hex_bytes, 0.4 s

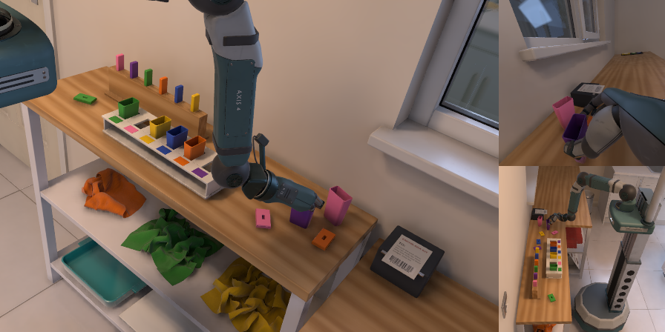R 226 658 821, 40 64 65, 86 -1 -51, 33, tips 15 12 124, 15 76 125, 6 44 65. Camera 737, 9 58 81, 99 -15 0

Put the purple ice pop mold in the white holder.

8168068179DE35C595CFC800800800800800800800800800
